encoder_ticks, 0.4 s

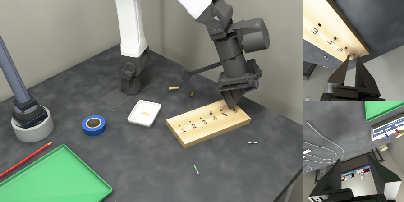R joints -3 -29 130 42 86 8, 315 -297 123, 59 3 -81, 13 98 13, 75. L joints -23 -2 128 31 90 1, 339 415 34, 37 15 -92, -40 92 -1, 22. Camera 713 -217 631, -57 52 -64, 70 72 -4
2014,1724,3530,2529,3031,2142,75,1791,2025,3500,2399,3072,2057,22

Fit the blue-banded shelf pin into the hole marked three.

2014,1724,3530,2529,3031,2142,75,1794,2013,3481,2432,3072,2057,22
